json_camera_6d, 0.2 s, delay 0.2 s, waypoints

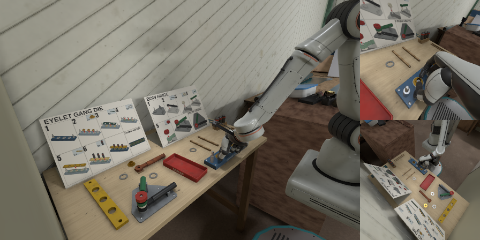R 196 172 898, -31 80 51, 37 -39 84, 6, tips 24 46 154, 25 84 157, 9 62 94, -14 59 84, -31 58 76. Base. Camera 546, -2 -92 -39
{"arm": {"position": [0.196, 0.172, 0.898], "rotation": [-0.875, -0.450, 0.180, 0.373, -0.390, 0.842], "gripper": 0.006, "thumb": [0.024, 0.046, 0.154], "index": [0.025, 0.084, 0.157], "middle": [0.009, 0.062, 0.094], "ring": [-0.014, 0.059, 0.084], "little": [-0.031, 0.058, 0.076]}, "base": [0.000, 0.000, 0.000]}

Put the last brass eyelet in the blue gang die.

{"arm": {"position": [0.196, 0.171, 0.898], "rotation": [-0.872, -0.453, 0.187, 0.382, -0.388, 0.839], "gripper": 0.011, "thumb": [0.024, 0.044, 0.154], "index": [0.025, 0.088, 0.157], "middle": [0.009, 0.062, 0.099], "ring": [-0.014, 0.059, 0.088], "little": [-0.031, 0.057, 0.078]}, "base": [0.000, 0.000, 0.000]}
